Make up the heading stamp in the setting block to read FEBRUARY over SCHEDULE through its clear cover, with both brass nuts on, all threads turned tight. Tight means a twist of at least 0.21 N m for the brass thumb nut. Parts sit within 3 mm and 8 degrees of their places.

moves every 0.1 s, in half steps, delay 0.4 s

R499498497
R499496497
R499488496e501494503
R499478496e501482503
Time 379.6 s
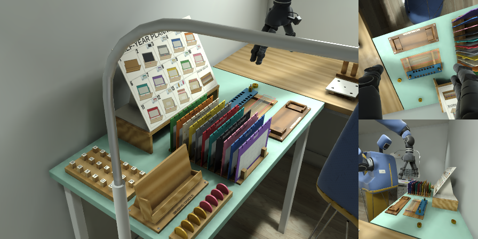C533 R589641581499600500416499445153t500408677i515590678m485590678e693533609

R499470496e501474504
R499462497e501468504
R501454498e503462503
R501446498e504458499
R499446496e504458499
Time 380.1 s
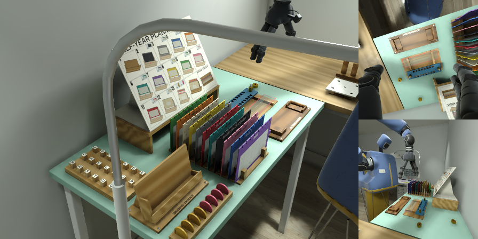C533 R589638581499600500416499445153t500408677i515590678m485590678e693530609

R499452496e502462501
R499458497e501464503
R499458497e501464503
R499460497e501464504
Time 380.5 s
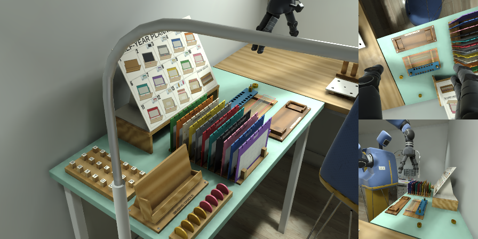C533 R589629581499600500416499445153t500408677i515590678m485590678e694521608

R499458496e501462504
R499456496e501462503
R499458496e501464503
R499458497e501464503
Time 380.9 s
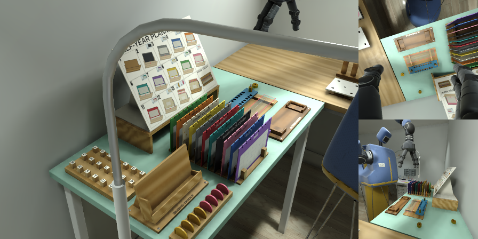C533 R589619581499600500416499445153t500408677i515590678m485590678e694512608

R499454497e501462503
R499458496e501464504
R499458496e501464504
R499458497e501462503
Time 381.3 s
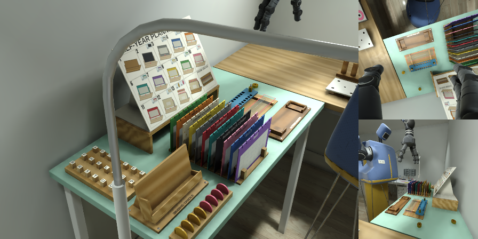C533 R589610581499600500416499445153t500408677i515590678m485590678e694503608

R499454497e502462501
R499456496e501464503
R499458496e501464503
R499458497e501464503
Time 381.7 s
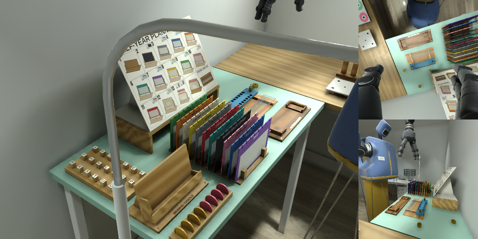C533 R589601581499600500416499445153t500408677i515590678m485590678e694493608

R499462496e501466504
R499460496e501464504
R499460497e501464504
R499466496e500468506
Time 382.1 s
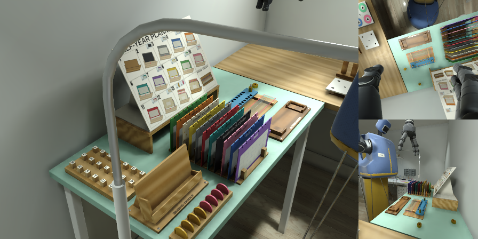C533 R589591581499600500416499445153t500408677i515590678m485590678e694484608

R499476496e500476506
R499484496e501488504
hold
hold
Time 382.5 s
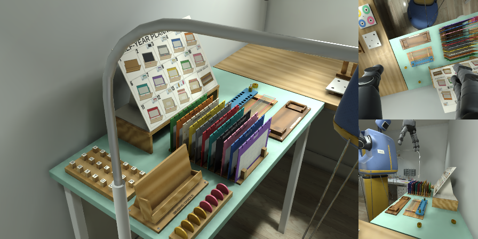C533 R589583581499600500416499445153t500408677i515590678m485590678e694475608

hold
B499505503
B498516509
B496528517
B494539524
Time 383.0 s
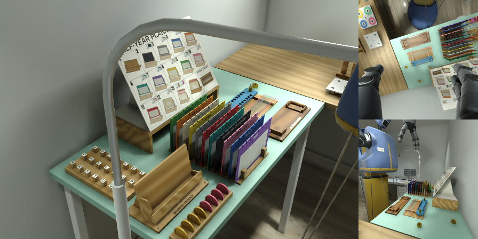C533 R589580581499600500416499445153t500408677i515590678m485590678e693471609

R491498490 B493548529
B492555533
B491560536
B490561537
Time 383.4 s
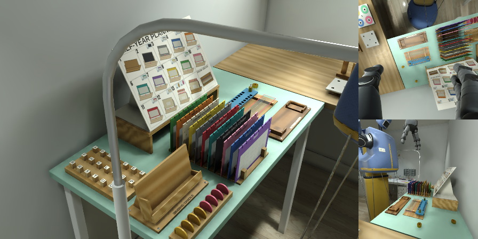C533 R578580572499600500419499442153t500408677i515590678m485590678e675471602

R504496499 B491559536
B492555533
B493547528
B494539523
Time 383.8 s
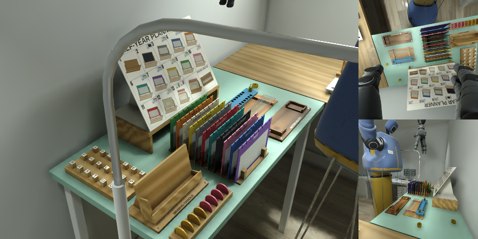C533 R550580549499600500424499435153t500408677i515590678m485590678e650471590

B496527516
B498513508
hold
hold
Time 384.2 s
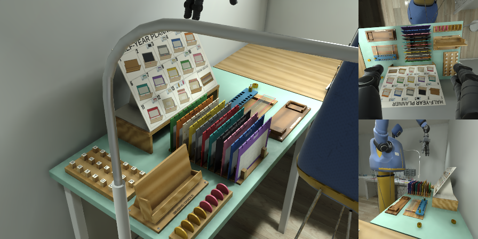C533 R523580521499600500431500428153t500408677i515590678m485590678e620471572

hold
hold
hold
hold
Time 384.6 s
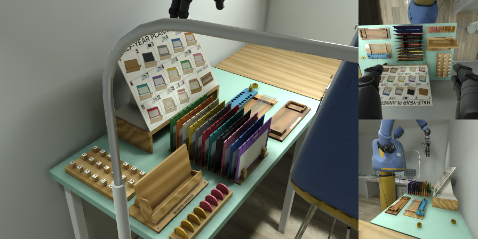C533 R516580512500600500433500425153t500408677i515590678m485590678e610471566

hold
hold
hold
R503500499t500501500i500499500m500499500
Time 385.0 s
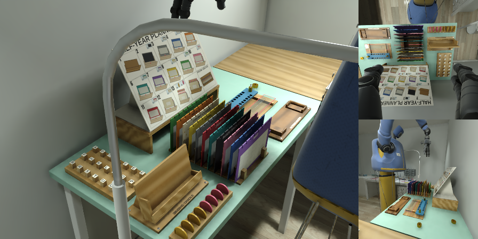C533 R516580512499600500433499425153t500408677i515590678m485590678e610471566

R506510506500494500500t500509500i500491500m500491500
R512524519500486500500t500512500i500488500m500488500
R524544540500478500500t500511500i500489500m500489500
R534562559500472500500t500509499i500490499m500490499e539540540
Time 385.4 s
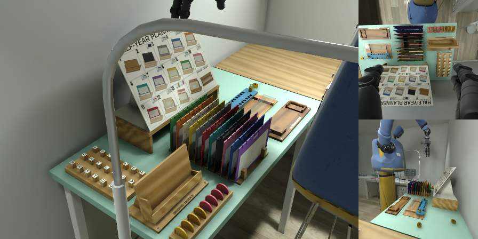C533 R516580512499600500433499426153t500408677i515590678m485590678e610471566

R543574571502466501500t500507500i500489500m500489500e546546544
R545580576502462501500t500506500i500489500m500489500e549552547
R545584576500460500500t500506500i500488500m500488500e550556545
R545582576502460501500t500507500i500489500m500489500e551556542
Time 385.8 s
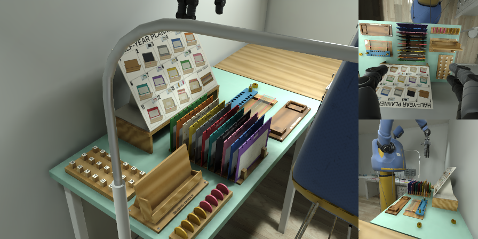C533 R519586518499600499441499419137t500420677i515579679m485579679e613475570

R545580576502462501500t500507500i500489500m500489500e552556540
R544582578502460501500t500508500i500488500m500488500e552558538
R544584578502460501500t500508500i500488500m500488500e552558533
R544582578502462501500t500509500i500488500m500488500e551554529
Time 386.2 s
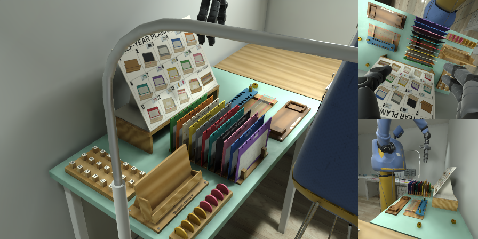C533 R529604536500600499467499406115t500428677i515566678m485566678e624486580

R546582578502462501500t500509500i500495500m500495500
R544580578504462501500t500509500i500495500m500495500
R544582578504460501500t500509500e547558523
R544582579502460501500t500505500i500499500m500499500e544550518
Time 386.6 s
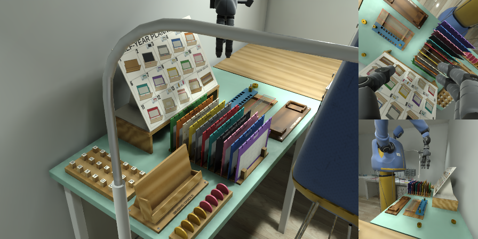C533 R540626556500600499501499400089t500438677i515550678m485550678e637502589

R544582578502462501500t500504499i500495499m500495499e539550516
R542582577501462503500t500503500i500499500m500499500e533552514
R538588571501460503500t500502500i500499500m500499500e525550513
R535594562504460501500t500509499i500495499m500495499e512550513
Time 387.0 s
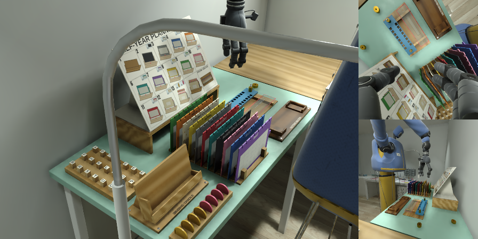C533 R549643572500600499528499404075t500448677i515545678m485545678e645511593

R526592546504464501500t500503500i500501500m500501500e498548512
R516588531502468501500e493550512
R508576518501474503500e502564513
R505562508501480503500e517574512
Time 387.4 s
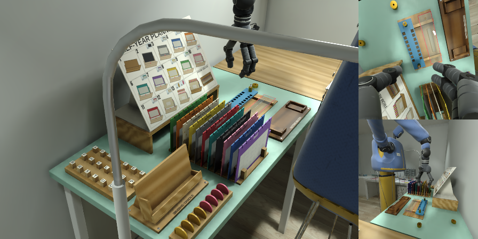C533 R558663590500600498556499417068t500452677i515542678m485542678e652521596

R503542503504486501500e514562509
R501526498502490501500e504542506
R499510497
R499502496
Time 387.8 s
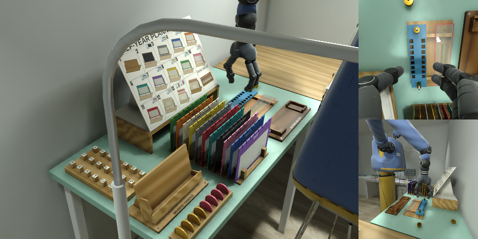C533 R563683598500600499575499433065t500456677i515543678m485543678e651533599

hold
hold
hold
hold
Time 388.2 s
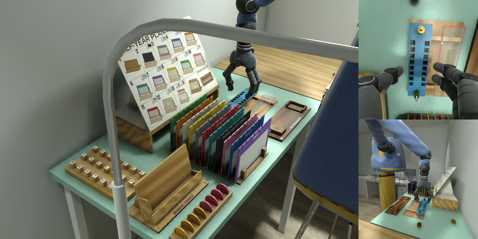C533 R563691599500600499580500440065t500455677i515543678m485543678e652541600

R499494496
hold
R499494496
hold
hold
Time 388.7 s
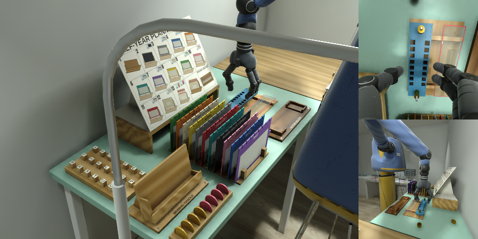C533 R563690599500600500580500439065t500455677i515543678m485543678e652541600

R501512498e508528503
R502528501e511550504
R504536501e511556504
R501534498e509550503
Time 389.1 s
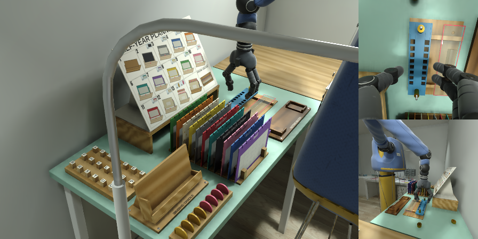C533 R563690599500600500580500439065t500455677i515543678m485543678e652541600

R501528496
R499522496t500504500i500496500m500496500
R499510496t500502500i500499500m500499500e515534501
R499498497t500506499i500495499m500495499e521536501
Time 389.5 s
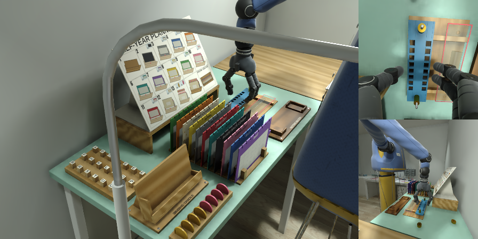C533 R563696599500600499580500440065t500455677i515543678m485543678e654549601

Rt500503500i500497500m500497500e516522497
R499494497t500505500i500495500m500495500
R501494496t500504500
R501490498t500501500i500499500m500499500
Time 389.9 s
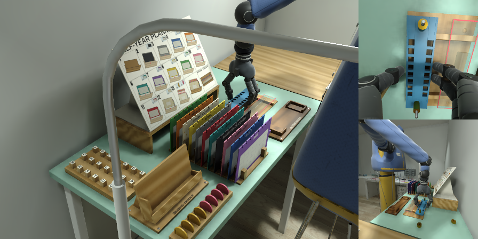C533 R564701599500600499579500439061t500458677i515541678m485541678e655556601

R501476498t500510498i500493499m500493499e513506500
R504460495t500518495i500487497m500487497e523498500
R524452487t500523493i500483496m500483496e537484496
R546454478500502500500t500521494
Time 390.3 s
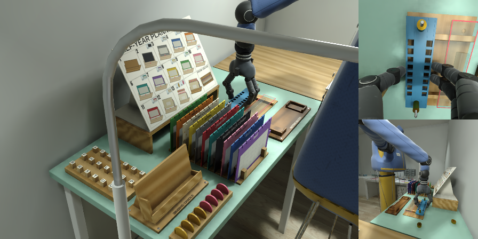C533 R564700599500600500580500439056t500461677i515538678m485538678e656558601

R562466469500512500500t500522494i500482496m500482496
R564480464500528500500
R549490471500550500500
R531494479499568497500e532506493
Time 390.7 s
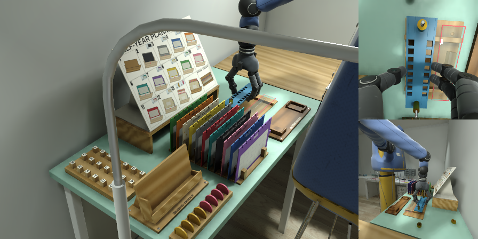C533 R567692598499600500579500439052t500463676i515538678m485538678e662556600

R522498480499576497500e517502495
R519498481499578497500
R522496480498574499500
R525496479500576500500
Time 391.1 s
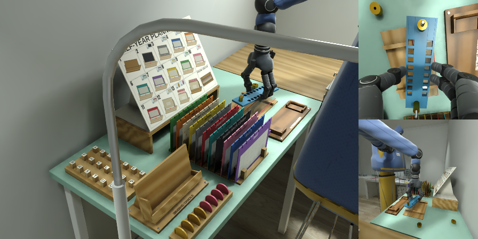C533 R579689592498600500559501419052t500463676i515538678m485538678e677556598

R522496480500576500500e524508494
R522498480498576499500e524504494
R522498480499574497500e524510494
R522498480501576498500e524508494
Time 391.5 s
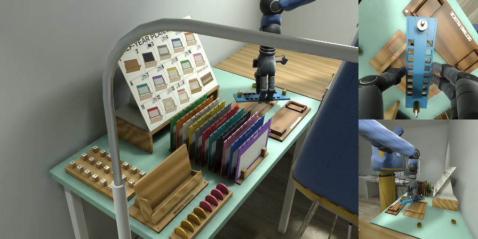C533 R585689588499600500495500400052t500463676i515538678m485538678e683558596

R522498480500576500500e522504491
R522496480498576499500
R523498478498576499500
R521498478500574500500
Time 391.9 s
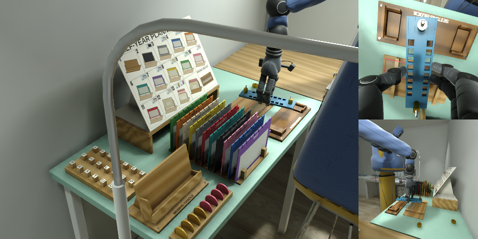C533 R589690584499600500447500415052t500463676i515538678m485538678e687559595

R522496480501574498500
R522496480501576498500e522500493
R520498480500576500500e522498491
R520498480498576499500
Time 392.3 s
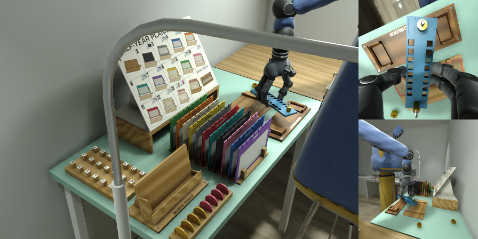C533 R594690580499600500408499460052t500463676i515538678m485538678e692561593

R519500481498572499500
R519502481500562500500
R520506480500546500500
R521510476500528500500
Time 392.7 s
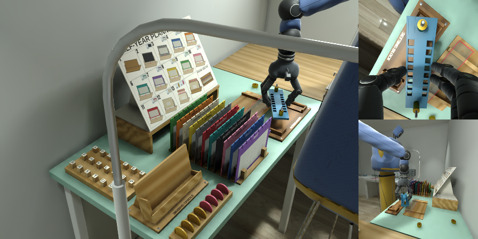C533 R600690576499600500403499526052t500463676i515538678m485538678e698562591

R520512475500512500500
R514512479
R507506488500500500500
hold
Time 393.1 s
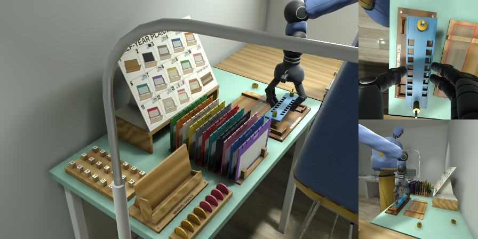C533 R604692572499600500418500557052t500463676i515538678m485538678e701563590

R501496498
hold
hold
R501506496502500501500
